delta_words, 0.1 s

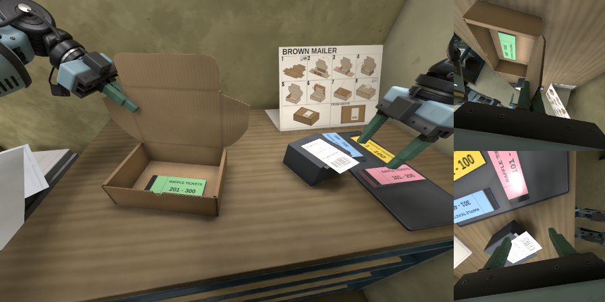R 337 231 280, -18 98 -1, 7 0 -100, 76. L -225 167 372, 70 71 -8, 12 -1 99, 3. Base. Head -1 40. Camera 352, 0 64 77, 100 0 0

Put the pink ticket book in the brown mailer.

R right 60 down 2 away 12 ccw 2 L down 1 tipaway 0 close 3 B500500500 E500499
